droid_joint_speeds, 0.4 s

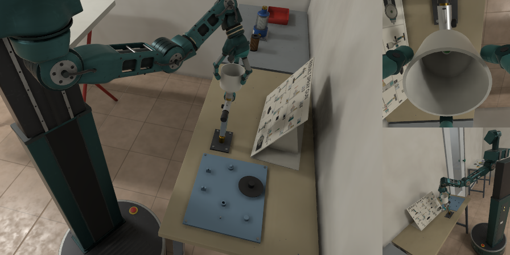R joints -86 66 50 -43 -110 -108, 187 571 1100, 0 0 -100, -100 6 0, 87, tips 0 -51 152, 46 27 152, -44 26 152. Torso joints 718. Base. Camera 718 -205 1735, -49 52 -70, 71 70 2

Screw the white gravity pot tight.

[0.13, -0.41, 0.95, 0.90, 0.55, -1.79, 0.41, 0.000, 0.003, 0.000, -0.005, -0.001, 0.000, 0.004, 0.000, 0.000, 0.000, 0.000, 0.000, 0.000]
